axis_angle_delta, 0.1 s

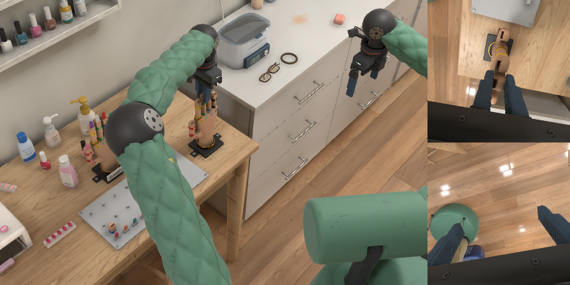R 464 -630 267, 0 0 -100, 0 -100 0, 110. L 781 -270 224, 0 0 -100, 100 6 0, 17. Base. Camera -106 528 1313, 49 -47 -74, -68 -73 1

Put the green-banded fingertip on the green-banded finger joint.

right rotation: -0.92 0.38 0.03 0.1
left position: 0.0 0.0 0.1; rotation: -0.14 -0.99 -0.07 0.1; gripper: 0.0
base: 0.0 0.0 0.0
